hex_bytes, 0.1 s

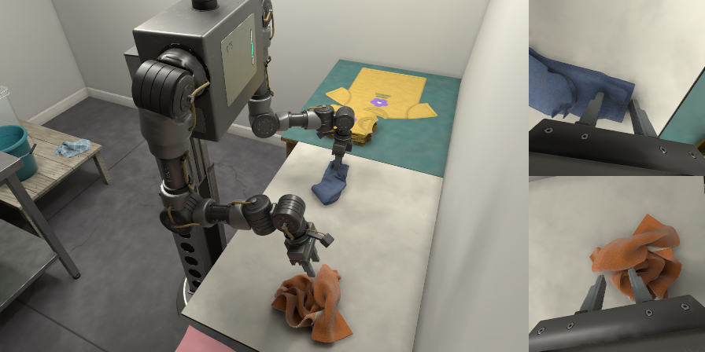R 106 859 583, 33 94 -9, -32 2 -95, 40. L 268 956 1135, -4 100 -8, 36 9 93, 46. Base. Camera 1772, -2 67 75, 100 3 0

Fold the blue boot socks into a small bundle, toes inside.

800800800800800800A1D8007DC810800800800B80800800800
